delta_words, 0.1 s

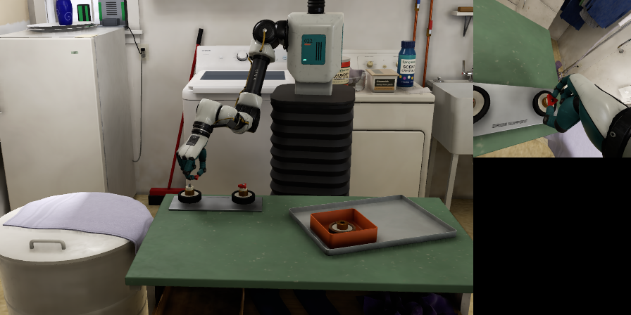R -137 591 1601, 0 100 0, -55 0 -84, 11, tips 18 28 106, 18 64 108, 6 44 63, -10 42 57, -22 41 51. Base. Camera 1494, 0 31 95, 100 1 0

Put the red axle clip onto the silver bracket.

R left 18 down 6 near 5 tipaway 0 close 11t500506498i501492496m500500500r499501499l500500500 B500500500
